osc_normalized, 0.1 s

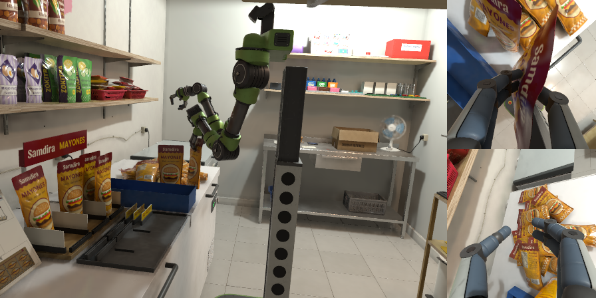R 589 -526 1353, 49 -60 -63, -87 -26 -43, 34, tips 0 -26 146, 12 25 146, -12 25 146. L 392 -242 1132, 26 -26 -93, -72 -70 0, 0, tips 0 6 145, 12 -7 148, -12 -7 148. Base. Camera 11 1724 1477, 11 -98 -17, -99 -12 6

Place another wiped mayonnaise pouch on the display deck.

[0.000, 0.000, 0.000, 0.000, 0.000, 0.000, 0.46, 0.000, 0.000, 0.000, 0.000, 0.000, 0.000, 0.000, 0.000, 0.000, -0.001, 0.001, 0.116, 0.000, 0.000, 0.000, 1.00, 0.000, 0.000, 0.000, 0.000, 0.000, 0.000, 0.000, 0.000, 0.000, 0.000, 0.000, 0.000]
